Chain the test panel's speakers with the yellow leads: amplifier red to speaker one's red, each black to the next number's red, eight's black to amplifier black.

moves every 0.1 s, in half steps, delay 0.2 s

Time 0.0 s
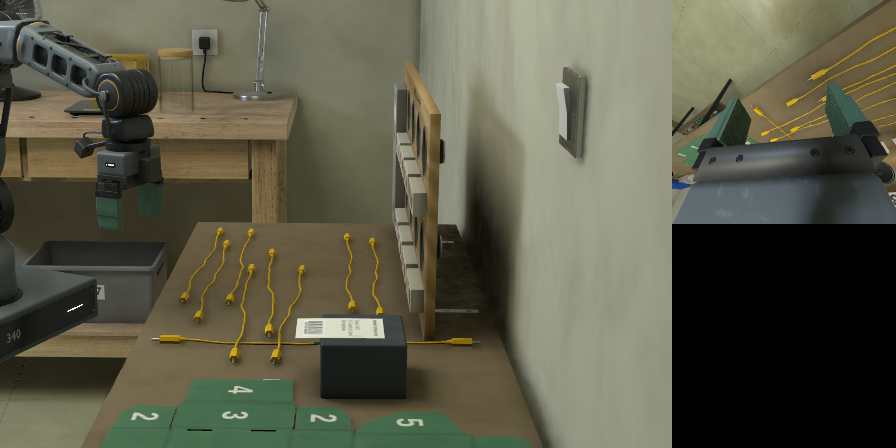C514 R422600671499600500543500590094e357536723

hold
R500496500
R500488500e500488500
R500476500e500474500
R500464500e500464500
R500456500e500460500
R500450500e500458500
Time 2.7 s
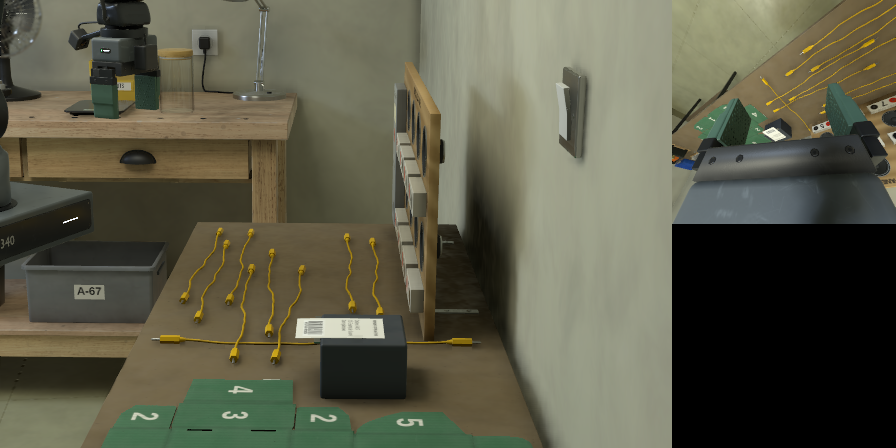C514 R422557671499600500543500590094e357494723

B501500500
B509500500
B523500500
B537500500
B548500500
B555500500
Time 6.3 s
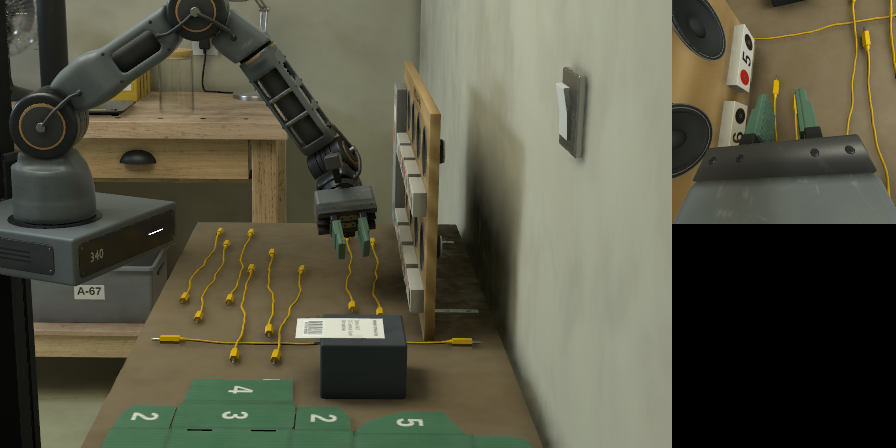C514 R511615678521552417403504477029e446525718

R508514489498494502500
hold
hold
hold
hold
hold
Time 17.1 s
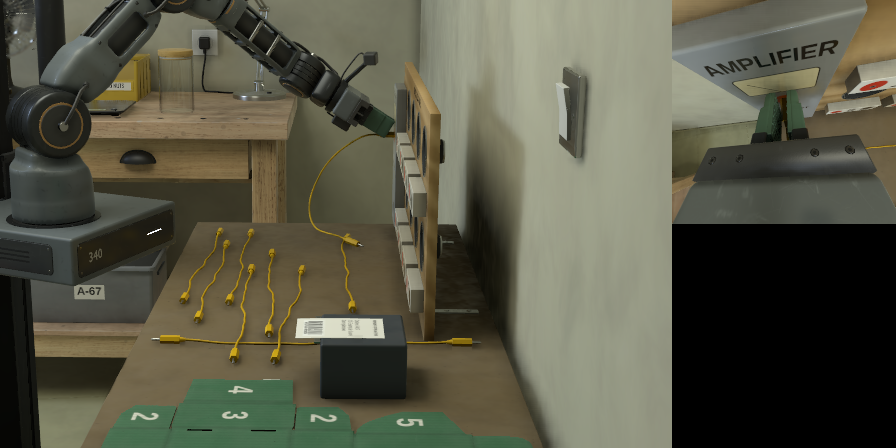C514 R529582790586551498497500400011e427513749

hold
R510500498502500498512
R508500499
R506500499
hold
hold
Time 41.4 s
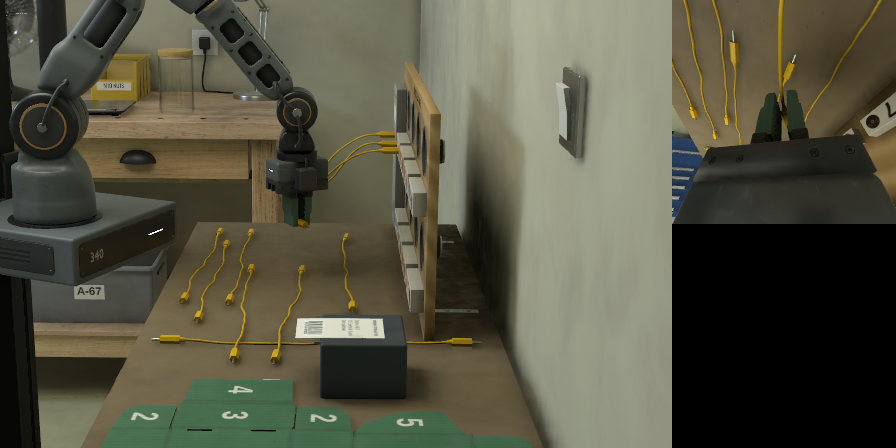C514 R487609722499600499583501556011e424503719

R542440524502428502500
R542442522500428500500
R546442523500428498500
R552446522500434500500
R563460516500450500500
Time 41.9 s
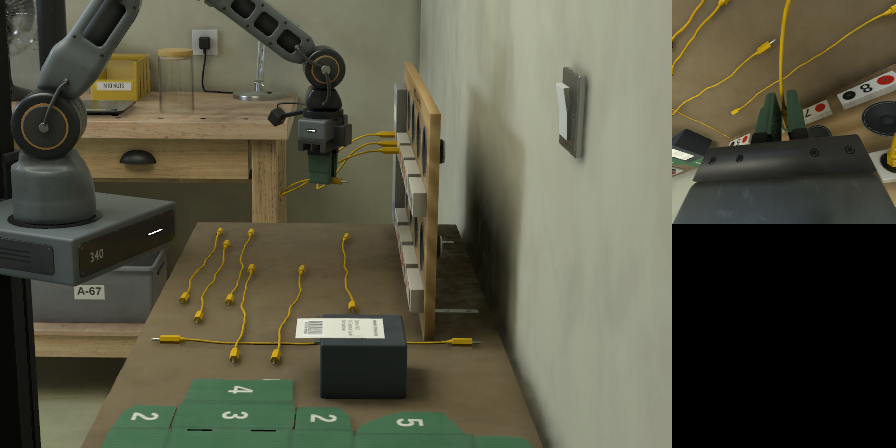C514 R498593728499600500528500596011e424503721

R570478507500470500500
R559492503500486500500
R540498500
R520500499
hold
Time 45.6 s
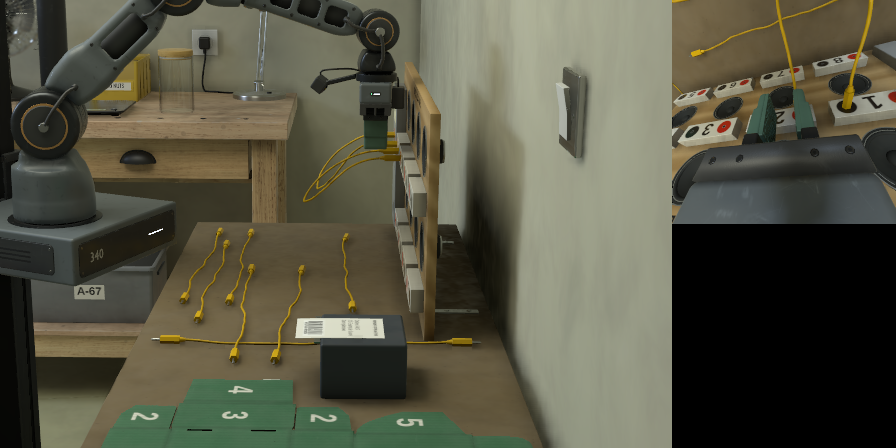C514 R516578720499600500517500598038e434510718

R477524384501550506500
R472528385501548506500
R468532386501546506500
R464536388499546504500
R458538391497546505500
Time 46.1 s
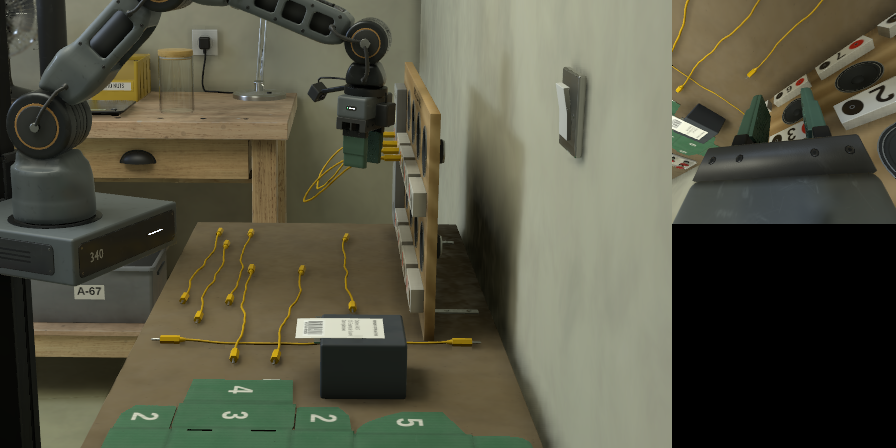C514 R510584692495600503556500583040e433511705

R455540394497544505500
R455542394499542504500
R453542396496542503500
R451542396496544501500
R449544399496544499500
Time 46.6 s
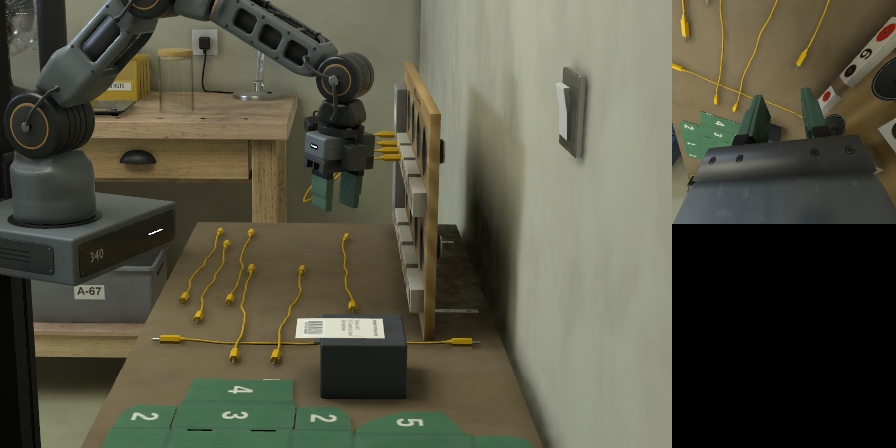C514 R498595662492600505585504552040e431513692

R449546397495544497500
R449546399495544497500
R450546403493544495500
R456552414493538495500
R463552431495532495500
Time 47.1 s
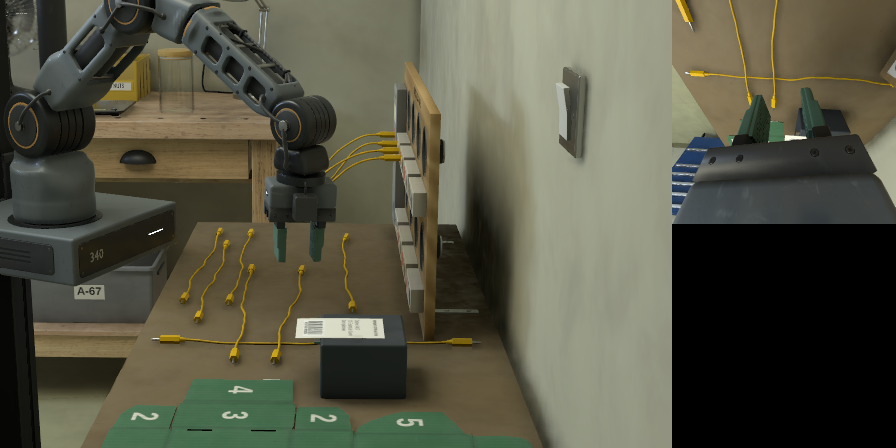C514 R483609631497600503600503508040e428519678

R477546457495520495500
R489536480497510496500
R497520494
hold
R500500502
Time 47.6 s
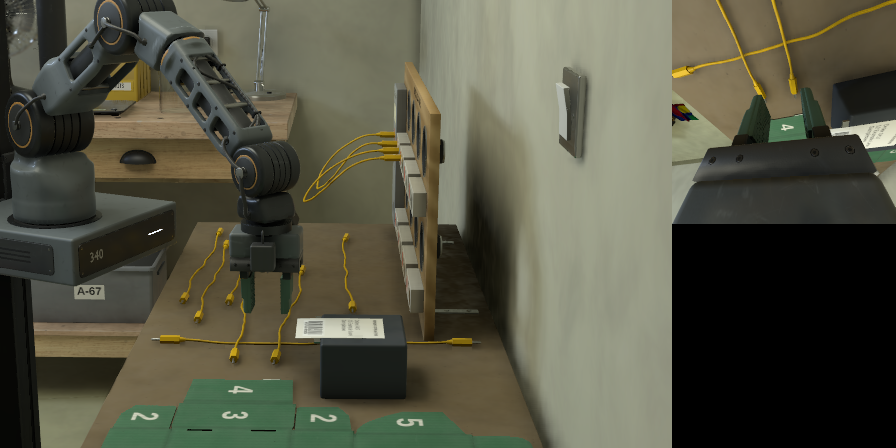C514 R477620620500600501600500490040e427525671

hold
R500502500
R503516504
R505534505498500502500
R505546507
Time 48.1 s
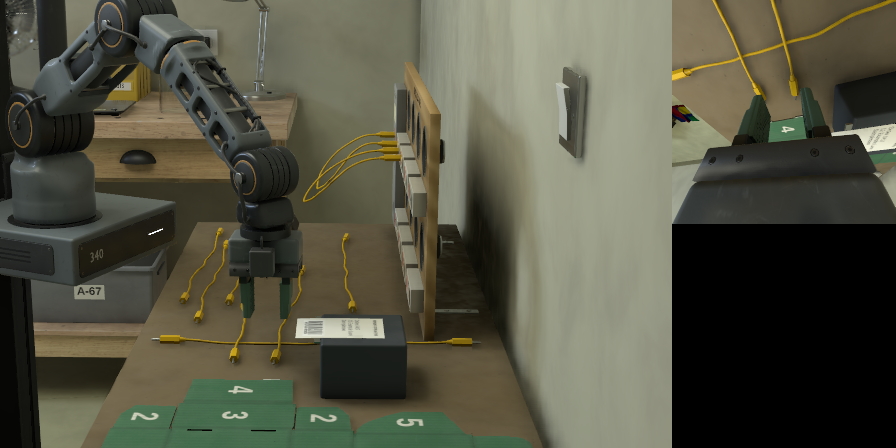C514 R477621620500600500600500491040e427525671

R505548505
R502546502
R500538500
R500526500
R500516500
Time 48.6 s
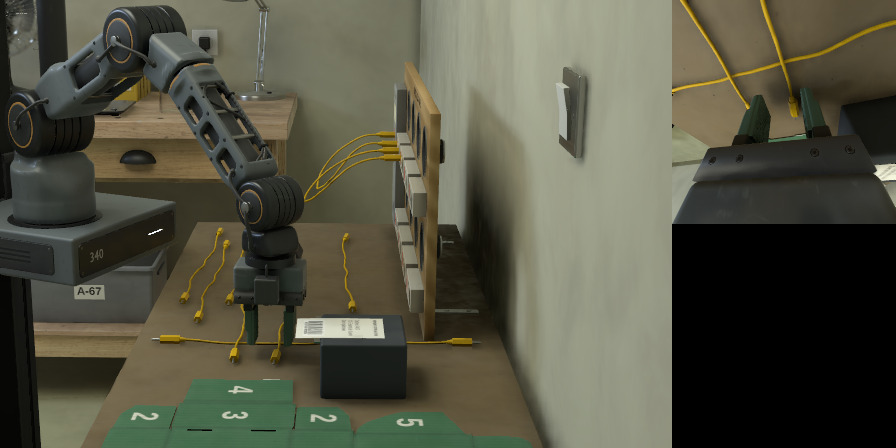C514 R478633621499600500600501490040e431532668

R500508500
R500504500500500500460
hold
hold
hold
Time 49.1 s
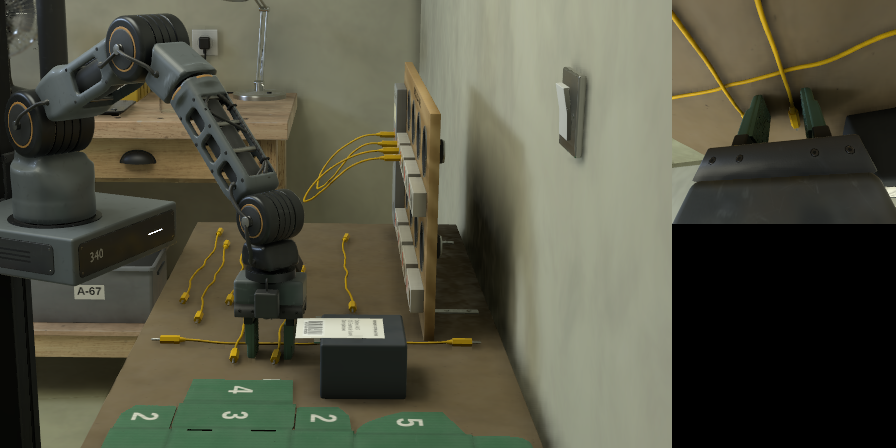C514 R478635621499600500600501491036e431533668

hold
hold
hold
hold
hold
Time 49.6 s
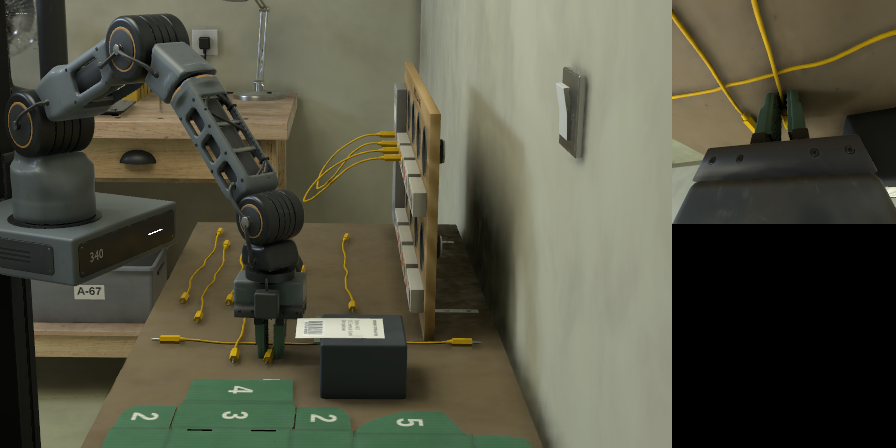C514 R478635621499600500600501491011e431533668

hold
R500502500500500500510
R500500500500500500509
R500498500
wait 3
R500500500
hold
hold
R497500482500492500500
R495500468500484500500
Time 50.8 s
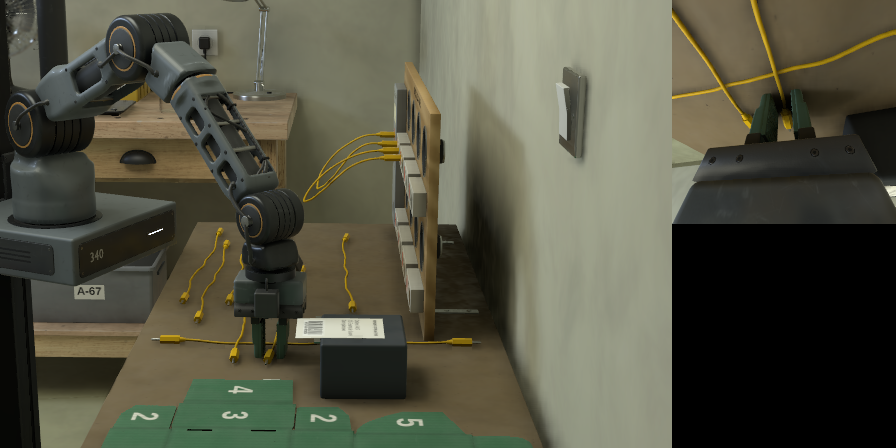C514 R478635621499600500600501491020e431533668

R496502476500488500500
R499504492
hold
R500504500
R500504500500500500480
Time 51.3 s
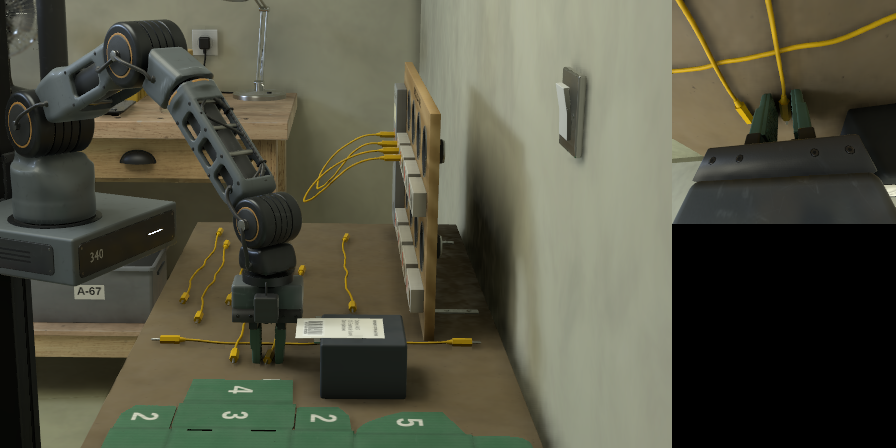C514 R478635617499600500600501498020e431535666

hold
hold
hold
hold
hold
hold
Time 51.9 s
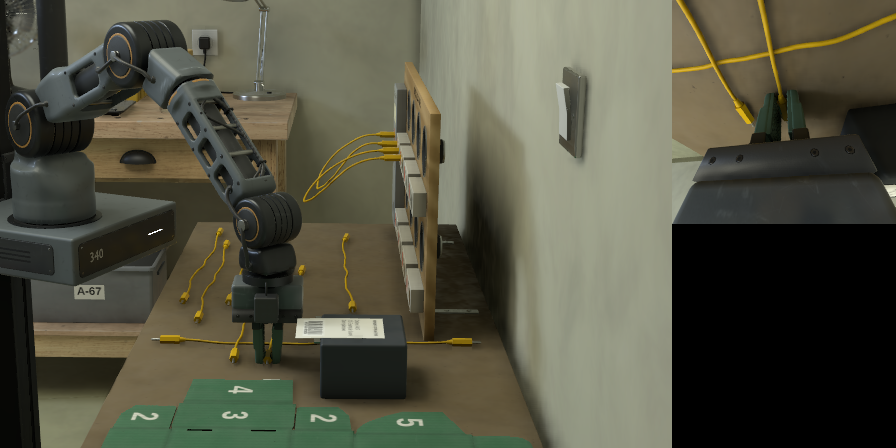C514 R478635617499600500600501499011e431535666

hold
R500486500
R497468505500500502500
R484452525507496505500
R470446551515490508500
R458450580522482511500
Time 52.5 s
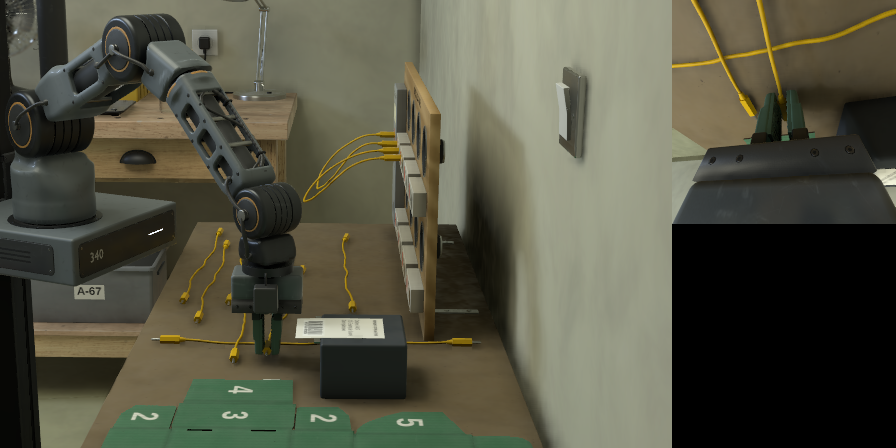C514 R476629619498600502600502500011e429530668

R451456601527474514500
R469456610524464512500
R493452610519454507500
R522452602512446500500
R543452592505442493500
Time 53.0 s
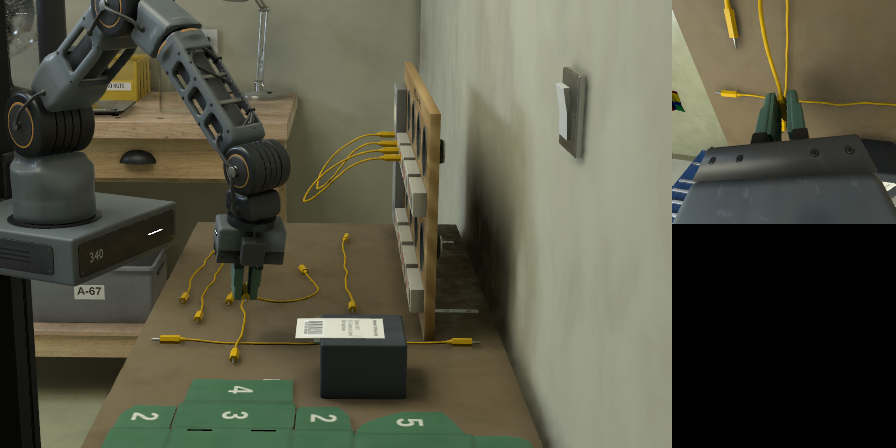C514 R468615648484597519594508534011e425515679

R554452587500440490500
R558452584498440488500
R558452584498440488500
R558452584498442488500
R560452584498442486500
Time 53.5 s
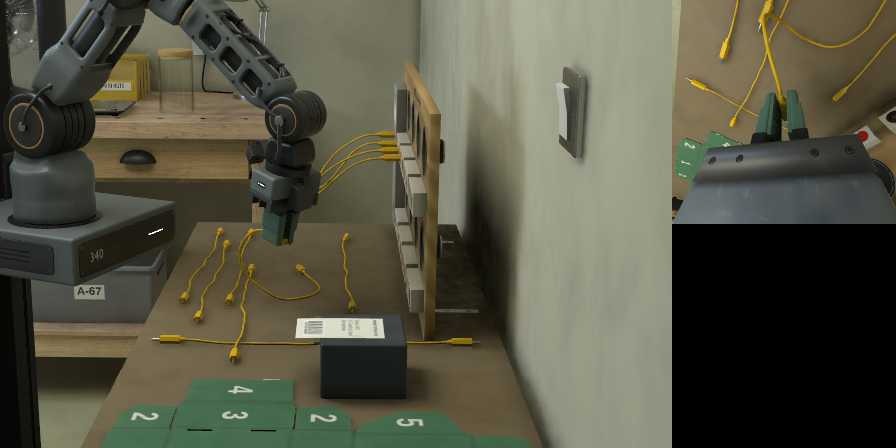C514 R483601672486599509560501580011e425507695

R562454581498442486500
R565454579496442486500
R569456576496446486500
R577466561496458488500
R579480538499474492500
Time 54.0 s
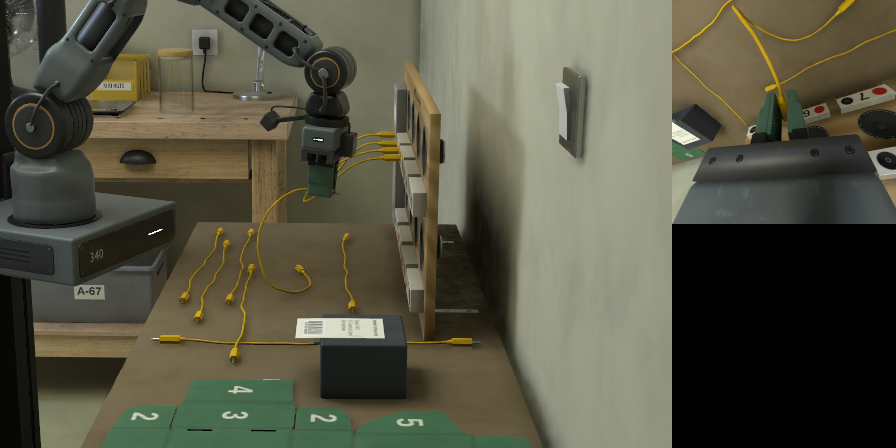C514 R499590692495600501515500599011e426505707

R564492518499488496500
R541498506500496498500
R520500499
hold
hold
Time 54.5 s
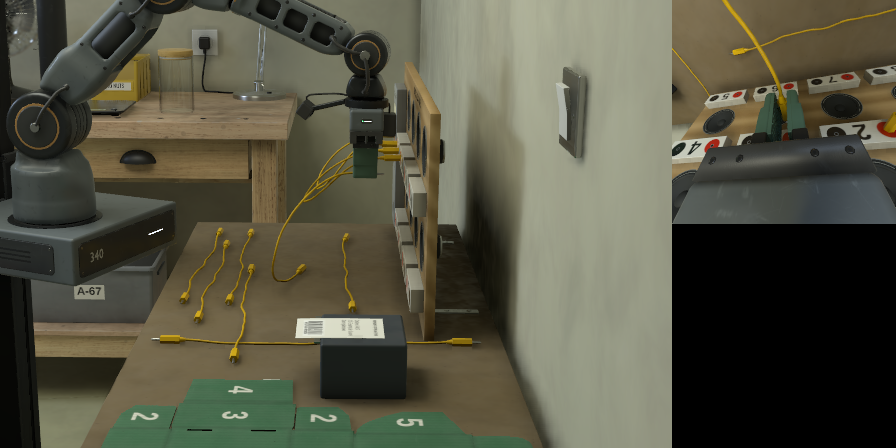C514 R514587697498600499502501600011e435512709

hold
R486500486500502500500
R471500468500508498500
R458502442500524498500
R451506421500540500500
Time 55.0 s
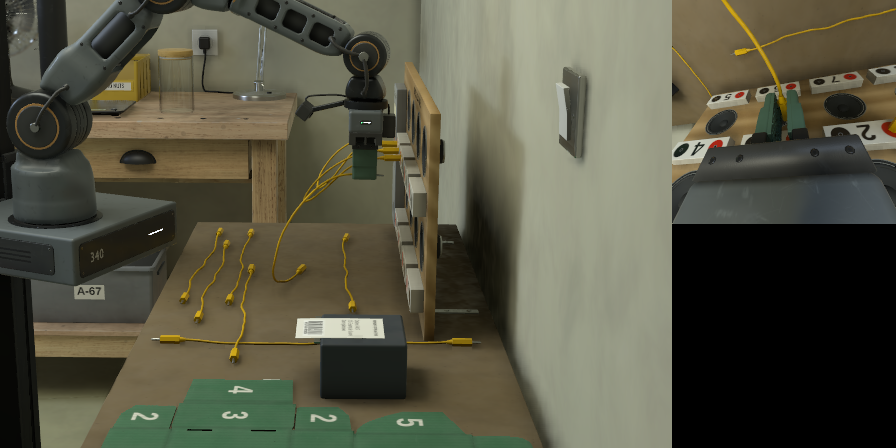C514 R509587692499600499507501600011e432510708

R449510407500554500500
R452512402500562500500
R456518404500566498500
R456522404500568498500
R457526406500568500500
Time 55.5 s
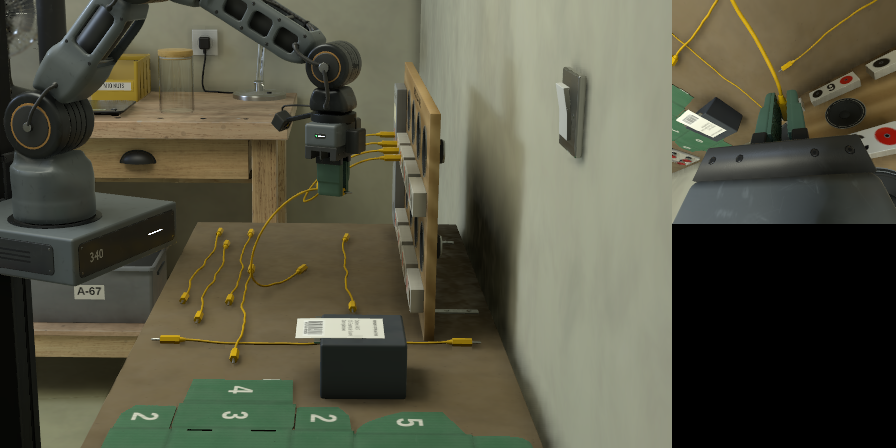C514 R498590669500600500554500584011e426507699

R457530408500566500500
R457538408500566500500
R453546408500564500500
R453558408500562500500
R458568414500556500500
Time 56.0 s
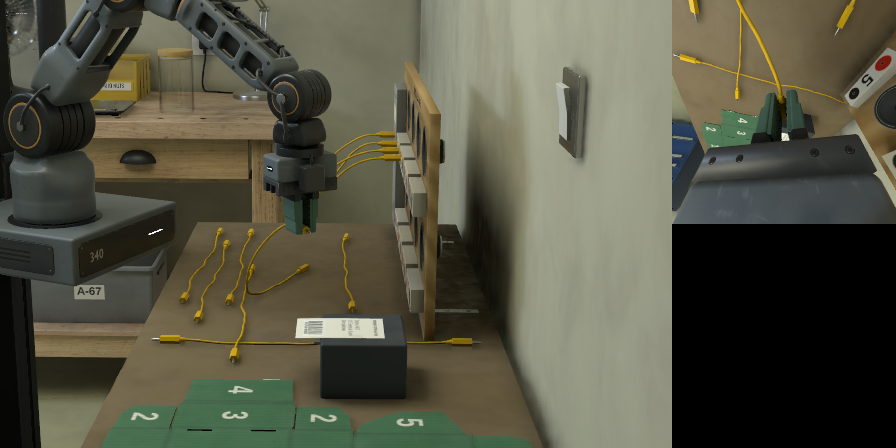C514 R484602641500600501595500530010e424511686

R465582419498548500500
R474594425498540500500
R485600444500524498500
R496598464500510498500
R501574484498504500500
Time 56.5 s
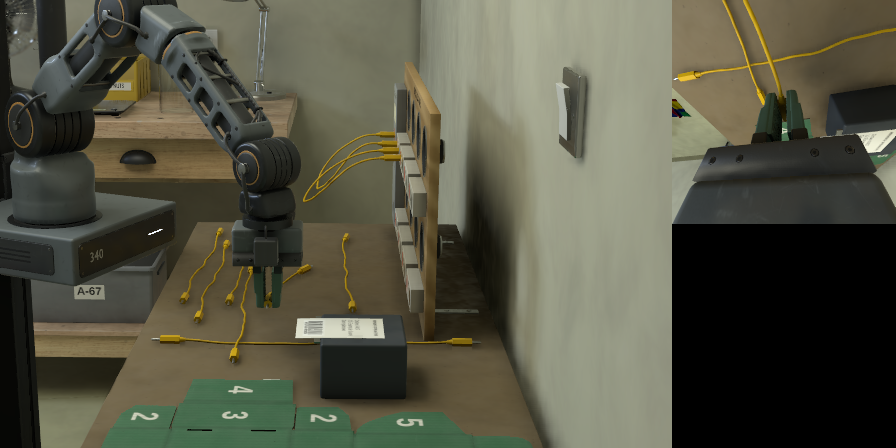C514 R477623622501600501600499494010e427525671

R502548498
R502522502
hold
hold
R500500502
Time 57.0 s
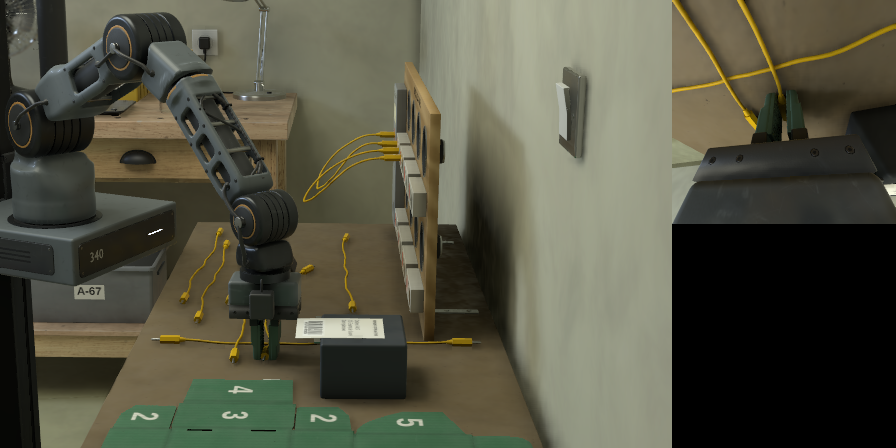C514 R477635620500600500600500492010e430533667

R500500500500500500510
R500500500
hold
hold
hold
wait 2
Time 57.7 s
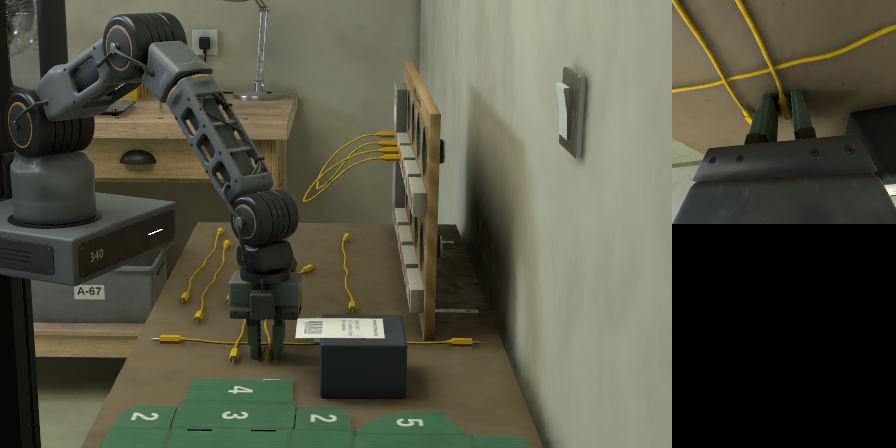C514 R477635620500600500600500492020e430533667

hold
R501498516
R503498530
R501500522
R499506506
hold
R500504500500500500480
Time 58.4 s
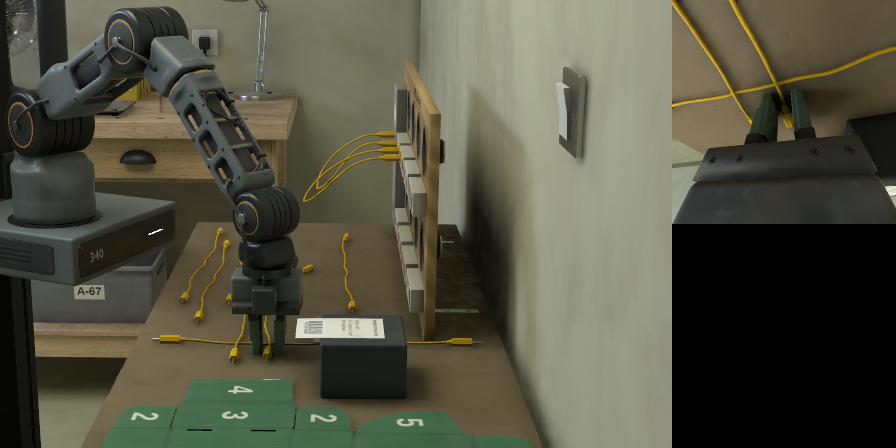C514 R477635624500600500600500492020e431531669

hold
hold
hold
hold
R504502499500500500500
hold
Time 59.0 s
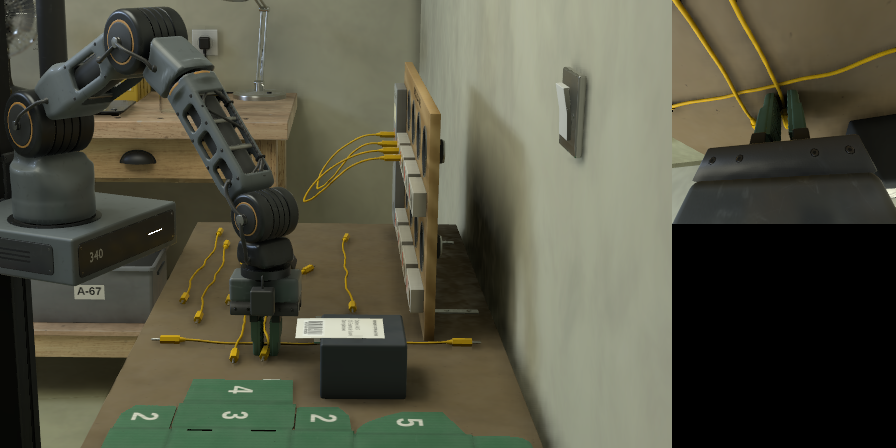C514 R477635624500600500600500493011e431531669

hold
hold
R500486500
R498464498
R484436499500494502500
R465418499501486506500
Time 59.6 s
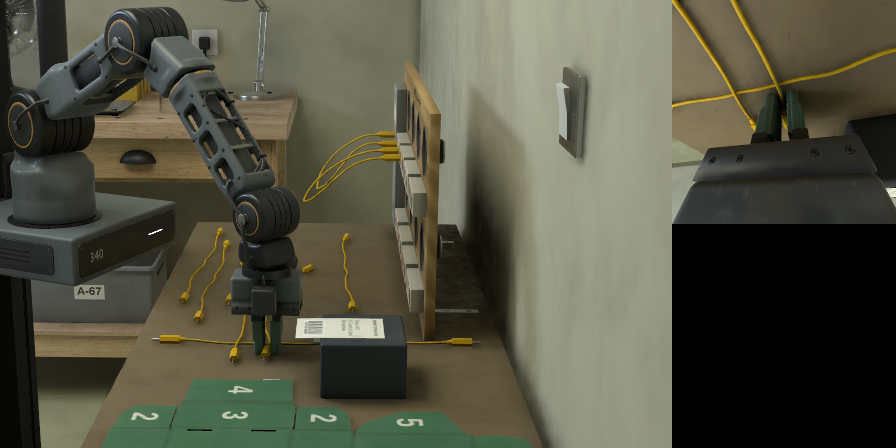C514 R477632624500600500600500493011e430528670

R445406499502480510500
R429402499502474514500
R425398498500470512500
R431400499500468510500
R456412515500464510500
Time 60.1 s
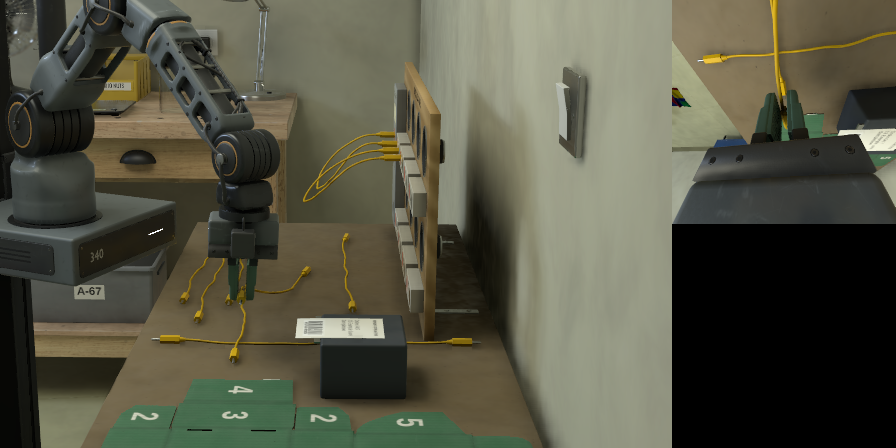C514 R464609624493600500599507510011e417511677

R483428533501460508500
R518448560505454505500
R543466582509450503500
R560480596508448501500
R566490599508450499500
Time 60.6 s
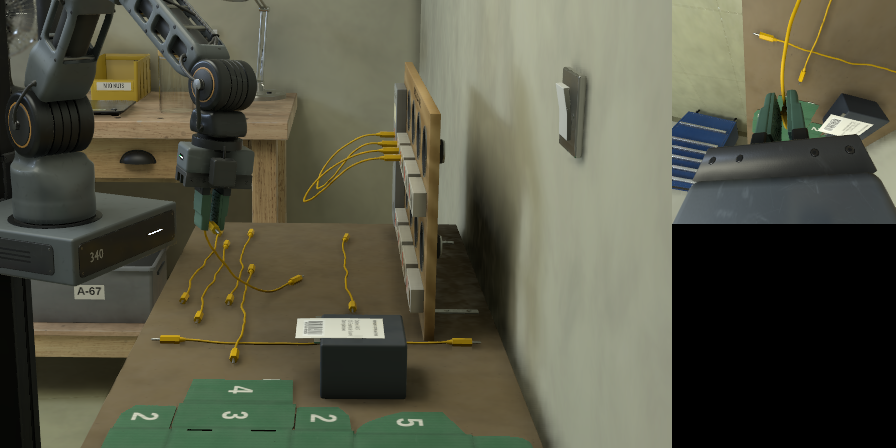C514 R460589636488599498585512551011e411502689

R568494598508450497500
R571496600508452497500
R571498600507454495500
R569500600507454495500
R569500600505454493500
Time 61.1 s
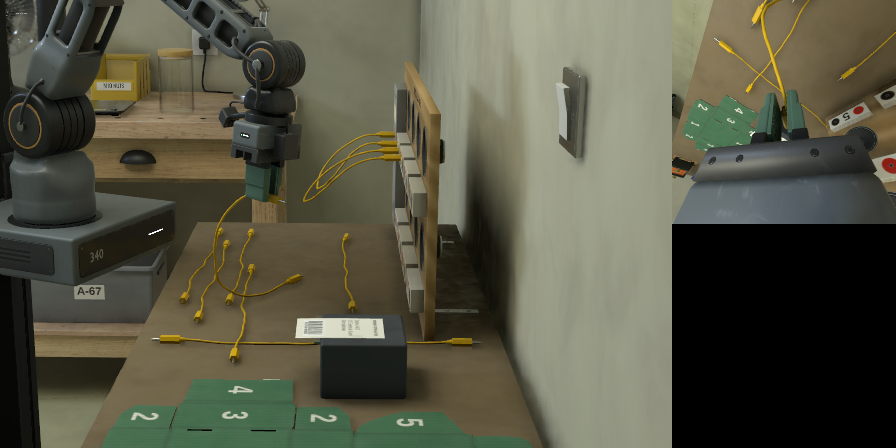C514 R479587664491600499553506585011e416501699

R573498600503454491500
R574498598503454491500
R578500593503456491500
R582500570503468491500
R582500544501480494500
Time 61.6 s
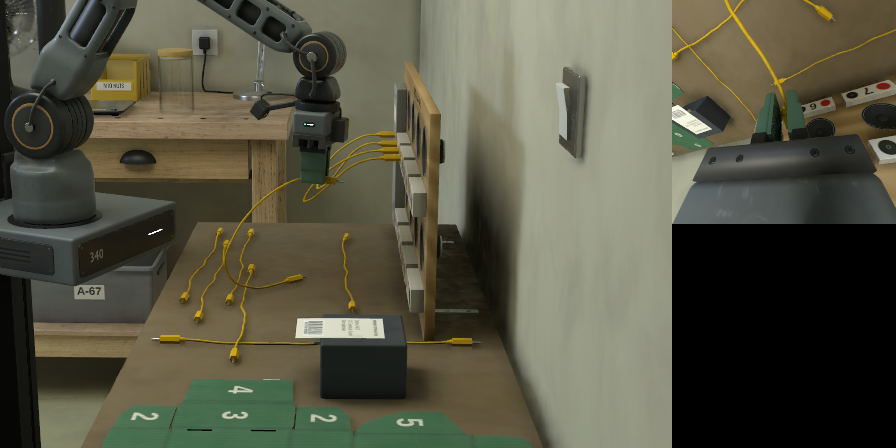C514 R499586691497600499512501599011e424503708

R564502520502490498500
R543502505
R522500499
hold
hold
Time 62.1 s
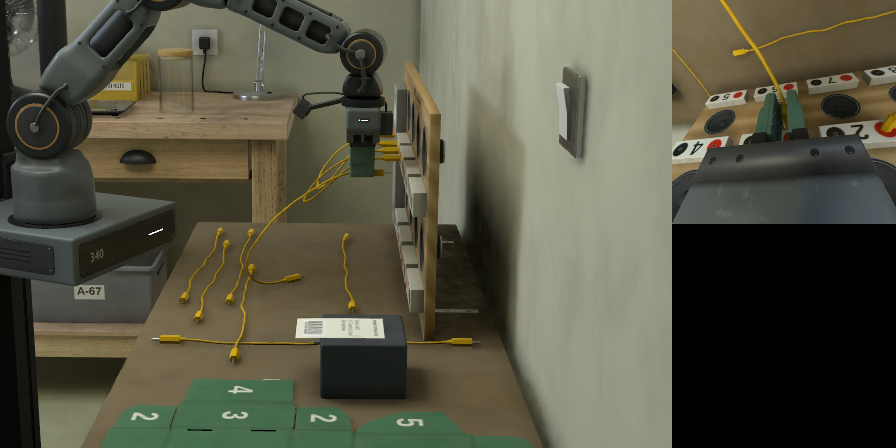C514 R513586697499600500502500600011e434511709

hold
R510502498
R520502499
R524502500500502500500
R520500499
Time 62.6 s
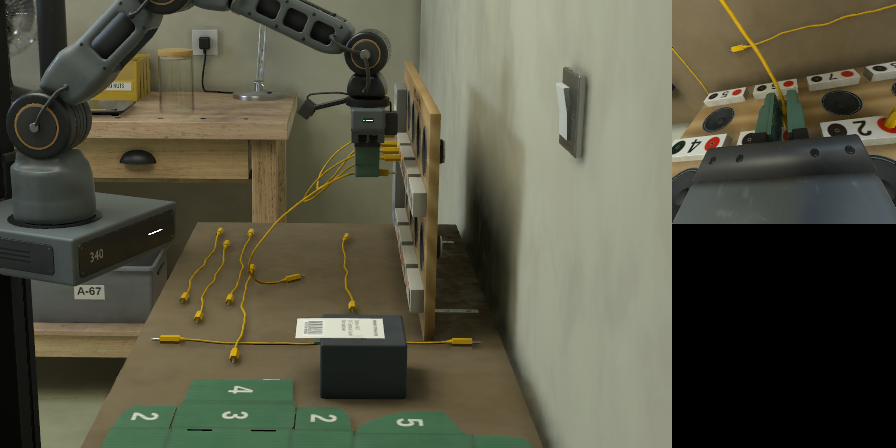C514 R515586697500600500502500600011e436513709

R518500499
R520500499
R522500499
R522500499
R528502498
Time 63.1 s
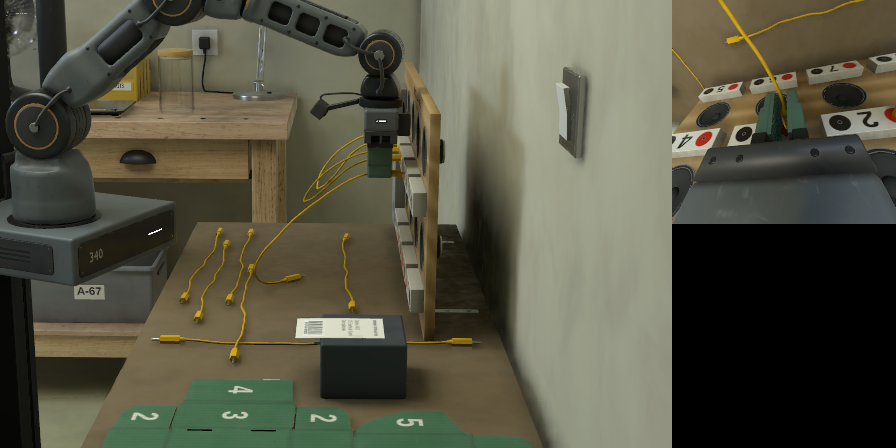C514 R519586697498600500503500600011e439517709

R528502498
R516500497
R508500499499500494500
R506500499
hold
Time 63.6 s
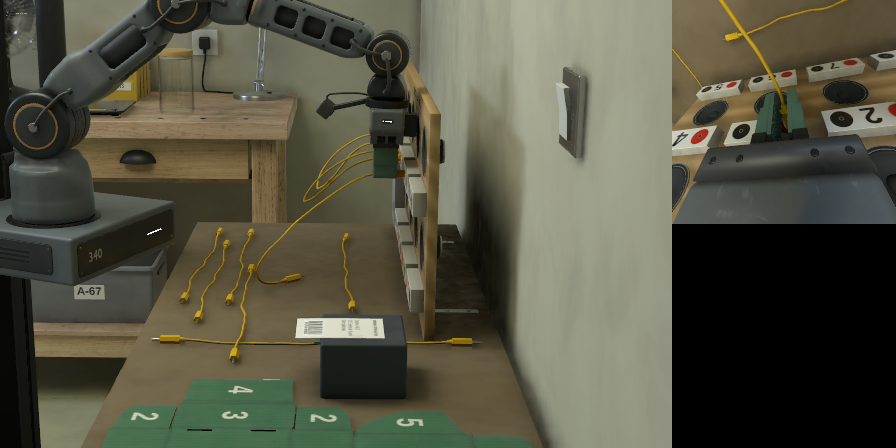C514 R521587697498600500503500600011e440518709

hold
R504500499500500498512
R502500500
hold
hold
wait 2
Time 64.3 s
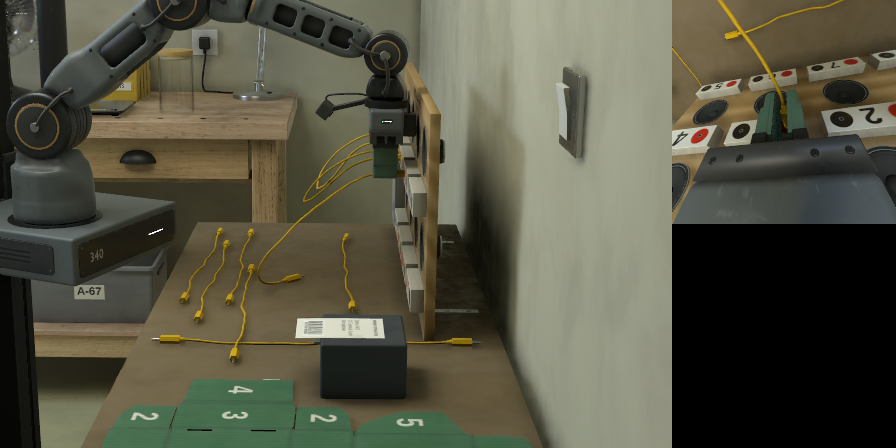C514 R521587697499600500502500600011e440517709

hold
R500500500500500498500
hold
hold
hold
R496484499
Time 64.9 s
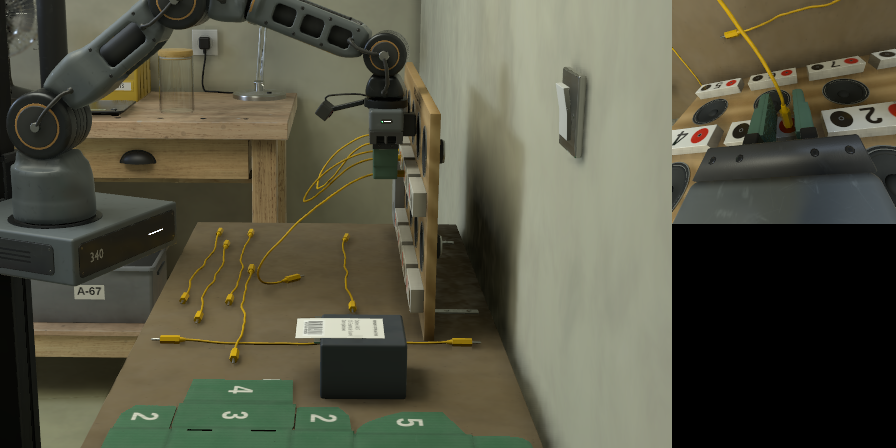C514 R521587697500600500503500600023e440517709

R490468500
R474454504500494498500
R459452511499486496500
R445474525499470494500
R437506536499454494500
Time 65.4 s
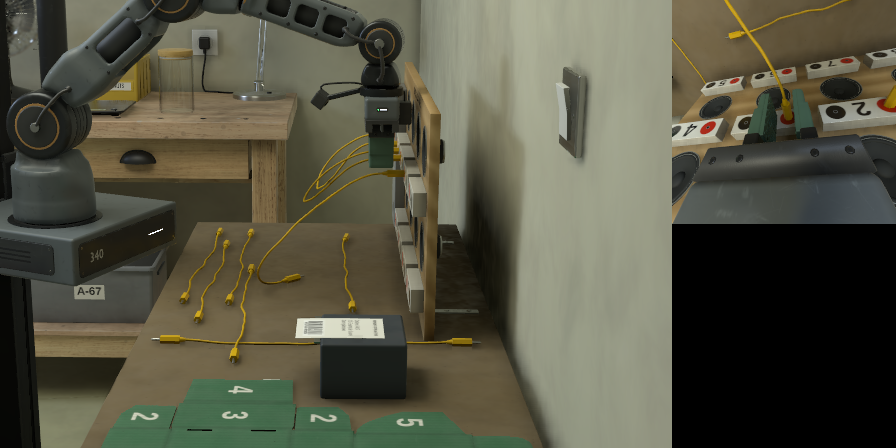C514 R517579697501600500499500600023e433510710

R431538537500450498500
R426560532500452502500
R427578522499458504500
R427588512499462506500
R432594503499464506500
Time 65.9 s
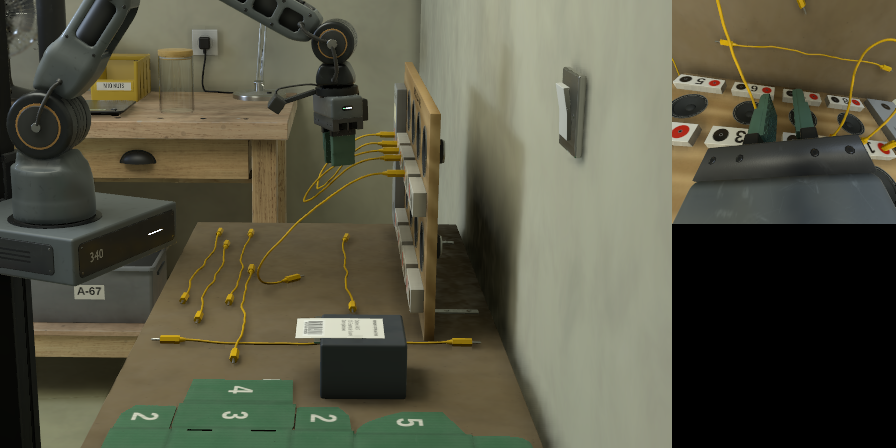C514 R499587706503600501459501591023e420501713

R437596496501466504500
R446588492500472502500
R458578492498478500500
R475560494498488498500
R489540498500496500500
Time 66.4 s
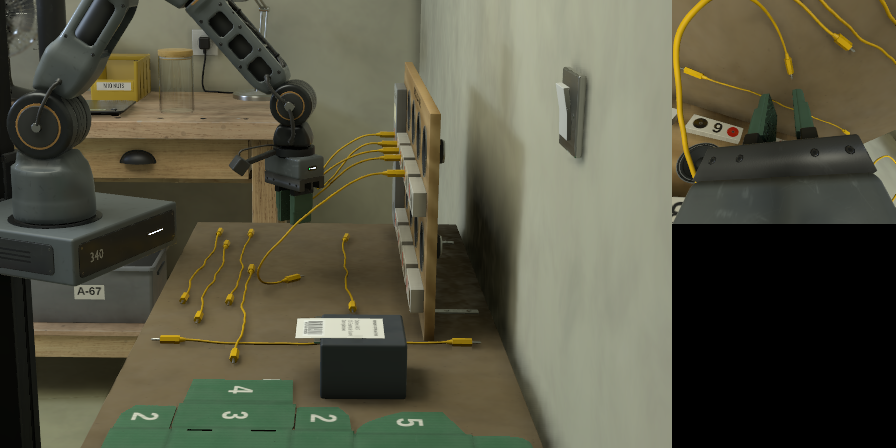C514 R481615706500600500431500573023e424503712

R498518498
R500506500500500500500
hold
R500498500
hold
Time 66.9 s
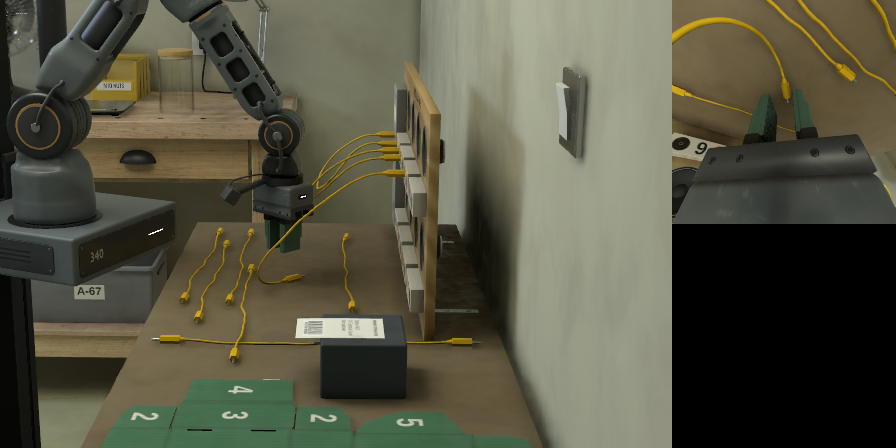C514 R479620705500600500430500571023e426505712

hold
R500516500500502500500
R498534500500504500500
R498546498
R498550498500502500500
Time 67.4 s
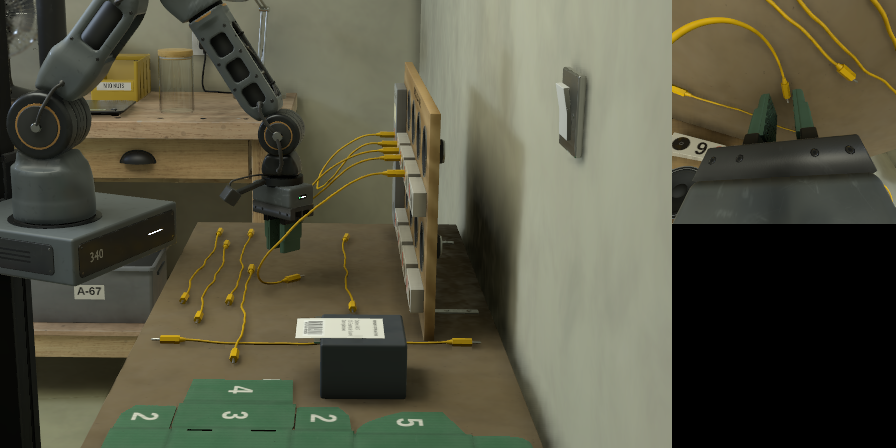C514 R479624705500600500431500572023e428506711

R500546500
R500538500
R500526500
R500516500
R500508500
